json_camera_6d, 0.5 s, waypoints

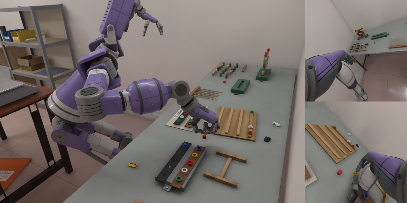R 204 127 853, 7 90 43, 99 -1 -14, 5, tips 18 32 107, 18 60 108, 6 44 66, -10 42 58. L 0 -452 1489, 6 90 43, -99 11 -9, 96, tips 15 12 123, 21 -106 124, 4 -106 125, -13 -107 122. Camera 541, -6 -90 -43
{"right": {"position": [0.204, 0.127, 0.853], "rotation": [0.119, -0.434, 0.893, 0.991, -0.009, -0.136], "gripper": 0.005, "thumb": [0.018, 0.032, 0.107], "index": [0.018, 0.060, 0.108], "middle": [0.006, 0.044, 0.066], "ring": [-0.010, 0.042, 0.058]}, "left": {"position": [0.000, -0.452, 1.489], "rotation": [0.132, 0.418, -0.899, -0.989, 0.112, -0.093], "gripper": 0.096, "thumb": [0.015, 0.012, 0.123], "index": [0.021, -0.106, 0.124], "middle": [0.004, -0.106, 0.125], "ring": [-0.013, -0.107, 0.122]}}

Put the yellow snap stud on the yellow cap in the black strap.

{"right": {"position": [0.124, 0.159, 0.808], "rotation": [0.117, -0.435, 0.893, 0.991, -0.004, -0.132], "gripper": 0.000, "thumb": [0.018, 0.036, 0.105], "index": [0.019, 0.056, 0.106], "middle": [0.006, 0.045, 0.066], "ring": [-0.010, 0.041, 0.059]}, "left": {"position": [-0.001, -0.453, 1.490], "rotation": [0.132, 0.419, -0.898, -0.989, 0.113, -0.093], "gripper": 0.096, "thumb": [0.015, 0.012, 0.123], "index": [0.021, -0.106, 0.124], "middle": [0.004, -0.106, 0.125], "ring": [-0.013, -0.107, 0.122]}}
